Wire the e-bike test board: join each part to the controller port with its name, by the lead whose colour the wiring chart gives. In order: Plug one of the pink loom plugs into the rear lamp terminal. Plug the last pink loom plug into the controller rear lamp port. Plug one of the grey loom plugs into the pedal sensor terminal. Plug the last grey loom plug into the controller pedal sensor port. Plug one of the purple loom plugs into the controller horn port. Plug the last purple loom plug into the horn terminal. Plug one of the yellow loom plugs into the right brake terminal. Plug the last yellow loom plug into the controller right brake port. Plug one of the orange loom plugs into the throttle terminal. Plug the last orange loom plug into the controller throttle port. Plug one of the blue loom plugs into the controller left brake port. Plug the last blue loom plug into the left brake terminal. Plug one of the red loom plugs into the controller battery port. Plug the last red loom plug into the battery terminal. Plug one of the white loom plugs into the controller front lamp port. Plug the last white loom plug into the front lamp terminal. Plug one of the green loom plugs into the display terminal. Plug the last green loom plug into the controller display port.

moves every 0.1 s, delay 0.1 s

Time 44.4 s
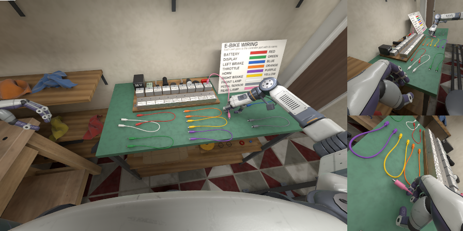C552 R586635362500600505400500507016t518527607i517570608m506544577r490541565l478540559e625582282 L377590311550584478440515421024t515472624i521434625m504434625r488433622l473431609e360550227

Ri500497500m500500499
Ri500497500m500500499
Ri500497500m500500498
hold
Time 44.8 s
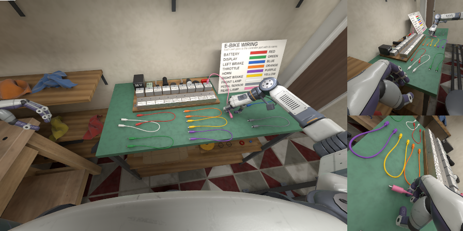C552 R586635362500600505400500507014t518527607i517567608m506544576r490540566l478539560e625582282 L377590311550584478440515421024t515472624i521434625m504434625r488433622l473431609e360550227

Ri500498499
Rm500500499
hold
hold
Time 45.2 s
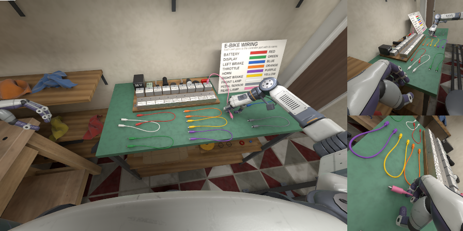C552 R586635362500600505400500507013t518527607i517566608m506544574r490540566l478539560e625582282 L377590311550584478440515421024t515472624i521434625m504434625r488433622l473431609e360550227

Rm500499500
hold
hold
hold
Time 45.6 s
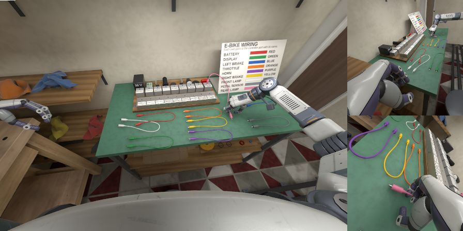C552 R586635362500600505400500507013t518527607i517566608m506543574r490540566l478539560e625582282 L377590311550584478440515421024t515472624i521434625m504434625r488433622l473431609e360550227

R500499500t499498500i499502500
R500498500t498490500i498512499m500501501
R500497500i498513499
R500497500i498511499
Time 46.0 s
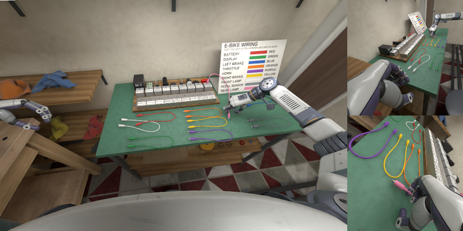C552 R586635362500600505400500507026t516519607i516576607m506544575r490540566l478539560e625582282 L377590311550584478440515421024t515472624i521434625m504434625r488433622l473431609e360550227

R500498500i499506499
Ri499502500
Ri500497501
Ri500495501
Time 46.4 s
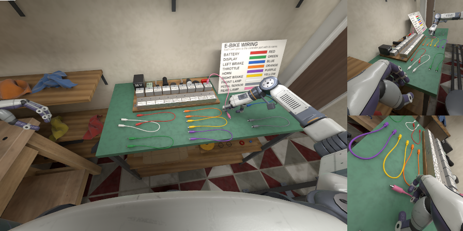C552 R586634362500600505400500507030t516517607i516580607m506544575r490540566l478539560e625582282 L377590311550584478440515421024t515472624i521434625m504434625r488433622l473431609e360550227

hold
Ri500498500
hold
R500494500
R500485500499500500500
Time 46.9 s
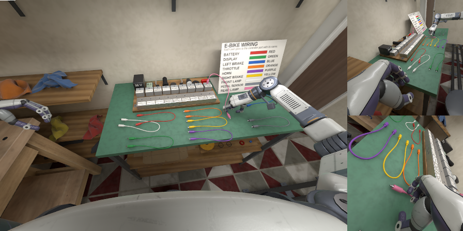C552 R586634362500600505400500507028t516517607i516576608m506544575r490540566l478539560e625581282 L377590311550584478440515421024t515472624i521434625m504434625r488433622l473431609e360550227

R498473499496499500500
R493466497490498500500e496487515
R486466494484497500500
R481473492478496500500
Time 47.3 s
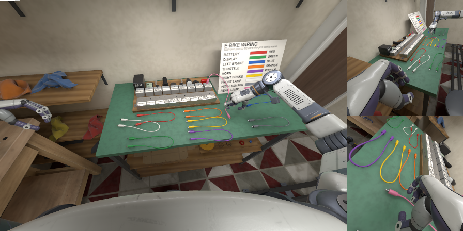C552 R585624361500600497400500505028t516517607i516576608m506544575r490540566l478539560e624577287 L377590311550584478440515422024t515472624i521434625m504434625r488433622l473431609e360550228

R478481491475495501500
R479486491476495501500
R482490492480495500500
R484494492484496500500
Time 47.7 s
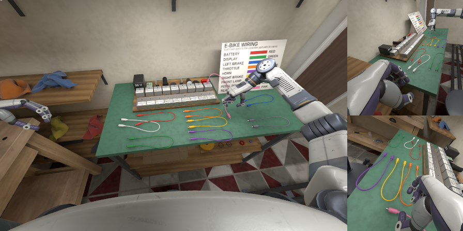C552 R577616356501595467400500499028t516517607i516576608m506544575r490540566l478539560e615577298 L377590311550584478440515422024t515472624i521434625m504434625r488433622l473431609e360550227

R488497494490498500500
R494499497495499500500
hold
hold
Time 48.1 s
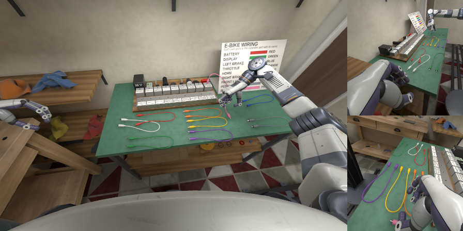C552 R573615354502590456400500496028t516517607i516576608m506544575r490540566l478539560e612577301 L377590311550584478440515422024t515472624i521434625m504434625r488433622l473431609e360550227

B500499501
B501490507
B503475516
B503462525
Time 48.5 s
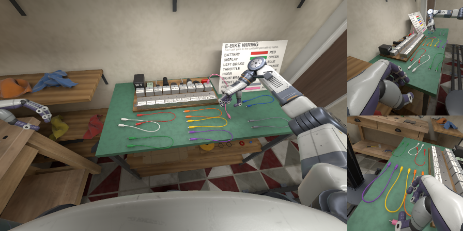C552 R574614354502590456400501496028t516517607i516576608m506544575r490540566l478539560e614577301 L377590311551583478440516422024t515472624i521434625m504434625r488433622l473431609e362550228

B502458528
B502464523
B501480513
hold
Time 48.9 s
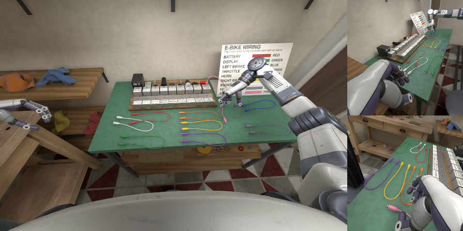C552 R573615354501590456400499496028t516517607i516576608m506544575r490540566l478539560e610577301 L376589311550584478440515421024t515472624i521434625m504434625r488433622l473431609e358550227

hold
hold
hold
hold
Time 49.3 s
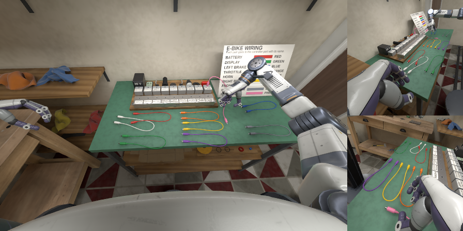C552 R573615354502590456400500496028t516517607i516576608m506544575r490540566l478539560e612577301 L377590311550584478440515421024t515472624i521434625m504434625r488433622l473431609e360550228

hold
hold
hold
hold
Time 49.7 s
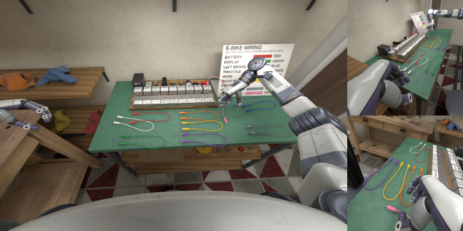C552 R573615354502590456400500496028t516517607i516576608m506544575r490540566l478539560e612577301 L377590311550584478440515422024t515472624i521434625m504434625r488433622l473431609e360550228

hold
R501507500t501508500i500495500
R500514500t502510500i501495500
R499523500t501504500i501495500
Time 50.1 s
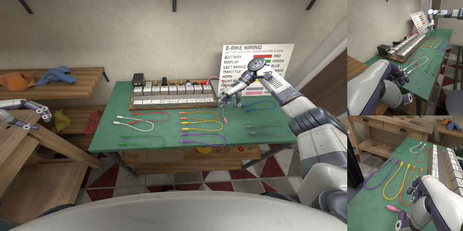C552 R573617354502590456400500496020t517523607i517572608m506544575r490540566l478539560e612578300 L377589311550584478440515422024t515472624i521434625m504434625r488433622l473431609e360550228

R499526501i500495500
R500525500i501495500
R500520500t500502500i500497500
R500512500t500504500
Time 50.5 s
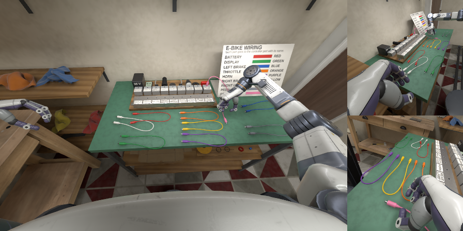C552 R573626354502590456400500496017t517524607i517567608m506544575r490540566l478539560e610581300 L377590311550584478440515421024t515472624i521434625m504434625r488433622l473431609e360550227

Rt500502499i500498499m500500499
Rt500505498i501493498m500500497r500501498l501501498
Rt500501499i500498499m500500499r500501500l501500500
Rt501500501i500502501m500500501r500500501
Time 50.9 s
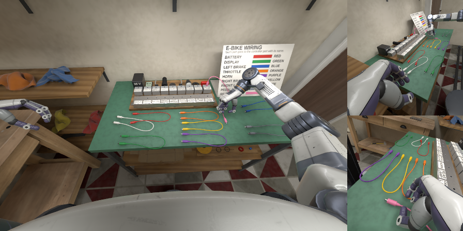C552 R573628354502590456400500496010t517529605i518563606m506544573r490541565l479539559e610582300 L377590311550584478440515422024t515472624i521434625m504434625r488433622l473431609e360550227

R500501497t500499501
R501503492
R501507486
R501510482
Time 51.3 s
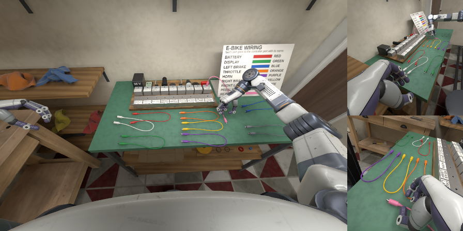C552 R574629351502590456400500496013t517528606i518566608m506544574r490540566l479539560e612583298 L377590311550584478440515421024t515472624i521434625m504434625r488433622l473431609e360550227

R500514484
R500516491
R500515498
R500512500
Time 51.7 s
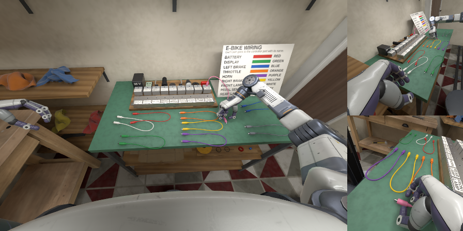C552 R574634347502590456400500496013t517528606i518566608m506544574r490540566l479539560e614585294 L377589311550584478440515421024t515472624i521434625m504434625r488433622l473431609e360550228

R500507500
hold
R500501500
hold
hold
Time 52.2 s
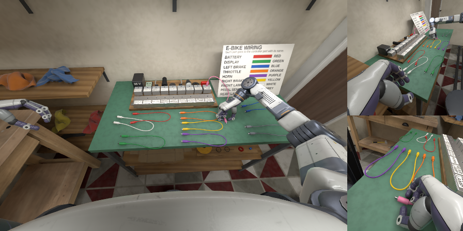C552 R574636347502590456400500496013t517528606i518566608m506544574r490540566l479539560e613586294 L377590311550584478440515421024t515472624i521434625m504434625r488433622l473431609e360550227

Rt500505500i500495500
hold
Ri500495500
R500501500t500502500i501495500
Ri501495500
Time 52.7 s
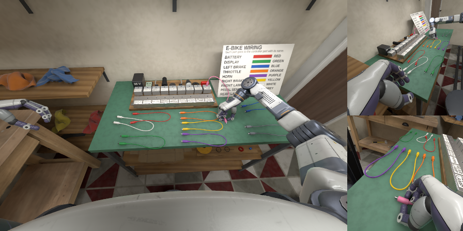C552 R574636347502590456400500496005t517532606i518560608m506544574r490540566l479539560e613586294 L377590311550584478440515422024t515472624i521434625m504434625r488433622l473431609e360550228

Rt500502500i501495500
Rt500499500i500499500
Rt501506497i501494496m500500498r500500499l500500499
Rt501514492i502487491m500500497r500500497l500500497
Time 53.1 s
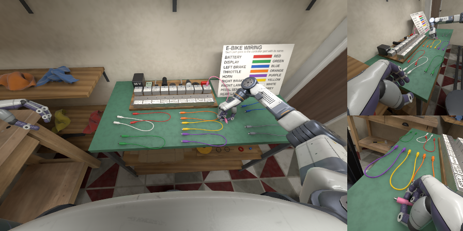C552 R574636347502590456400500496003t518533606i519557608m506544574r490540566l479539559e613586294 L377590311550584478440515422024t515472624i521434625m504434625r488433622l473431609e360550228

Rt502516491i503486490m500500497
Rt501510495i501490494m500500497r500500497l501500497
Rt501506497i499493496m500500497r500500497l501501497
Rm500500497r500500497
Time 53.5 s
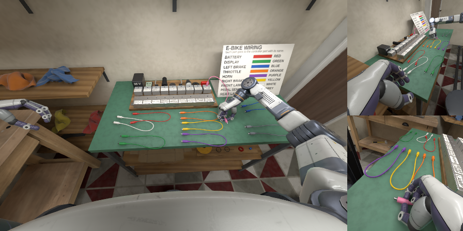C552 R574636347502590456400500496001t518535605i520557607m506544570r490540562l479539556e613586294 L377590311550584478440515422024t515472624i521434625m504434625r488433622l473431609e360550228

Rm500500497r500500497l500500498
Rm500500497r500500497l500500498
R500498500
R500491500m500500497r500501498l500501498
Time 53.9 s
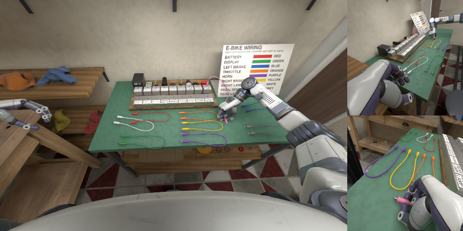C552 R574636347502590456400500496001t518534606i519557607m506544566r491540558l479540553e613586294 L377590311550584478440515422024t515472624i521434625m504434625r488433622l473431609e360550227

R499481501501500500500
R496467502504498500500e509485498
R492455504509496500500m500501498r499501499l500501499
R483445508515493501500
